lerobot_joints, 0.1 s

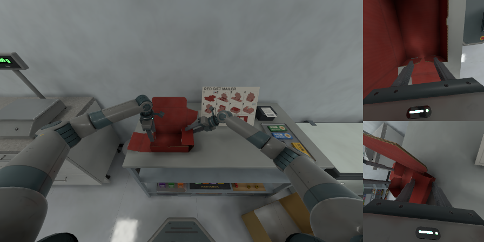R joints 47 32 -57 84 86 -54 23, 680 -59 76, 18 72 -67, 20 -70 -69, 58. L joints 65 34 -76 93 69 -90 -33, 631 188 90, 2 0 -100, -100 -1 -2, 69. Torso joints 790. Base. Head 0 45. Camera 135 -1 718, 70 0 -71, 0 -100 0
{"right_j1.pos": 47.0, "right_j2.pos": 32.0, "right_j3.pos": -57.2, "right_j4.pos": 84.1, "right_j5.pos": 85.6, "right_j6.pos": -54.2, "right_j7.pos": 23.4, "right_grip.pos": 45, "left_j1.pos": 65.2, "left_j2.pos": 34.2, "left_j3.pos": -76.0, "left_j4.pos": 93.5, "left_j5.pos": 68.7, "left_j6.pos": -89.8, "left_j7.pos": -32.6, "left_grip.pos": 54, "t1.pos": 790.3, "forward.pos": 0.0, "left.pos": 0.0, "turn_left.pos": 0.0, "pan.pos": 0.1, "tilt.pos": 45.0}

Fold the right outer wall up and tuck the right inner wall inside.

{"right_j1.pos": 53.1, "right_j2.pos": 29.2, "right_j3.pos": -65.2, "right_j4.pos": 92.3, "right_j5.pos": 61.4, "right_j6.pos": -60.2, "right_j7.pos": 47.8, "right_grip.pos": 42, "left_j1.pos": 64.4, "left_j2.pos": 34.1, "left_j3.pos": -76.4, "left_j4.pos": 92.5, "left_j5.pos": 68.4, "left_j6.pos": -89.0, "left_j7.pos": -33.2, "left_grip.pos": 49, "t1.pos": 789.6, "forward.pos": 0.0, "left.pos": -0.2, "turn_left.pos": 0.0, "pan.pos": 0.2, "tilt.pos": 45.0}
